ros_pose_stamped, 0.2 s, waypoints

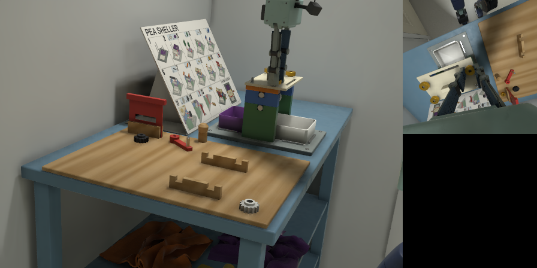R 411 -170 1041, 0 0 -100, 11 99 0, 25. Base. Camera 116 995 1262, 36 -88 -31, -91 -40 6
pose: {position: {x: 0.4105, y: -0.1702, z: 1.0414}, orientation: {x: 0.054, y: 0.999, z: -0.002, w: 0.001}}
gripper: {position: 0.0248}
base: {forward: 0.0000, left: 0.0000, turn_left: 0.000}

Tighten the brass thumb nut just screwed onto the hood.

pose: {position: {x: 0.4106, y: -0.1703, z: 1.0415}, orientation: {x: 0.082, y: 0.997, z: -0.002, w: 0.000}}
gripper: {position: 0.0000}
base: {forward: -0.0001, left: -0.0001, turn_left: 0.000}
